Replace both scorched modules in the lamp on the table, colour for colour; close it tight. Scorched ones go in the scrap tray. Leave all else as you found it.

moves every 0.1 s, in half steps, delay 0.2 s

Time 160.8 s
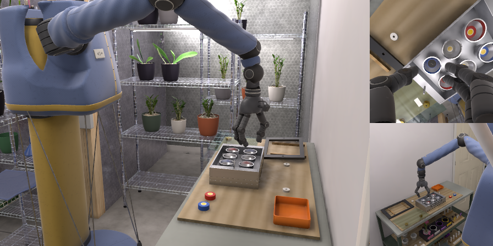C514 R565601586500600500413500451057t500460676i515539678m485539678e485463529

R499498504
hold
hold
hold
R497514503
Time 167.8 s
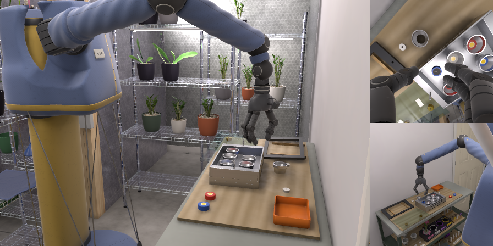C514 R567597584501600500413501451054t500461677i515538678m485538678e484465526

R495522505
hold
R498496502
hold
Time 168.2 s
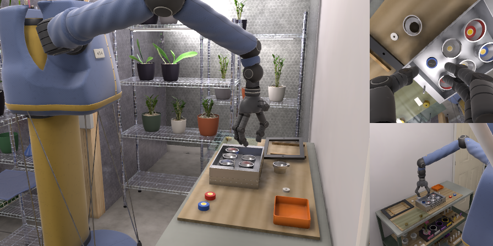C514 R565601585500600501413501451054t500461677i515538678m485538678e485468525

R497500503t500504500i500496500m500496500
R499514504t500505500i500495500m500495500
R499530504498500500500t500505500i500495500m500495500
R499546504t500505500i500495500m500495500
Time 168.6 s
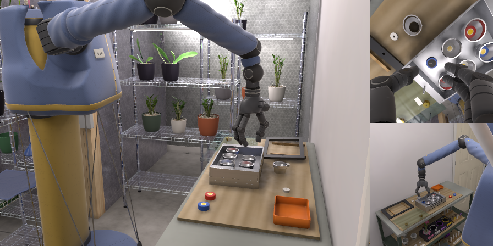C514 R564602586500600501413501451048t500464677i515535678m485535678e485469525

R497554503i500498500m500498500
R496544501t500502500i500498500m500498500
R497530503
R498522502
